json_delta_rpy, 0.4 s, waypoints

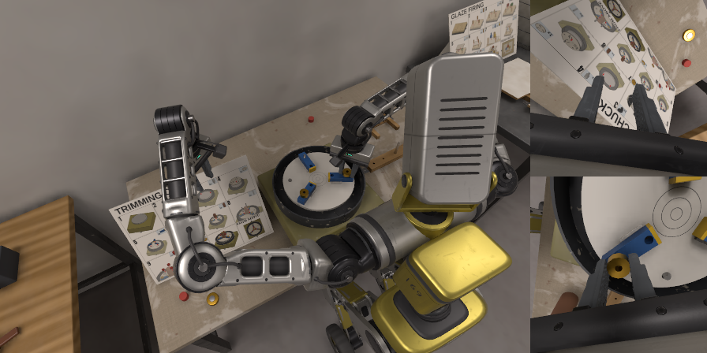R 289 10 184, 0 0 -100, 81 59 0, 26. L 371 417 323, 0 0 -100, -60 80 0, 37. Base. Camera -108 385 895, 57 -16 -80, -42 -90 -12

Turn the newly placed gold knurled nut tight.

{"right": {"position": {"x": 0.5, "y": -0.6, "z": -0.9}, "rotation": {"roll": 0.0, "pitch": 0.1, "yaw": -50.3}, "grip": 0.00}, "left": {"position": {"x": 0.4, "y": -0.5, "z": 0.1}}, "base": {"forward": -0.7, "left": 0.0, "turn_left": 0.0}}
